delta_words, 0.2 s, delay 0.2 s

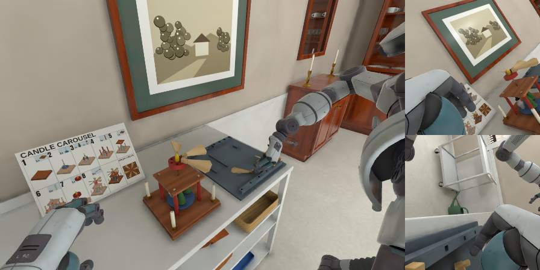R 260 606 784, -62 78 13, -27 -5 -96, 14, tips 21 34 153, 23 82 155, 9 55 93. L -234 368 243, -7 86 51, 9 51 -85, 62, tips 22 -17 153, 30 -99 154, 6 -99 154. Camera 664, -1 47 88, 100 2 0

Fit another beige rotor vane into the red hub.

R left 17 down 25 away 6 tipnear 1 ccw 1 close 1t500500500i500500500m500500499 L right 0 open 1t500500500i500500500m500500500
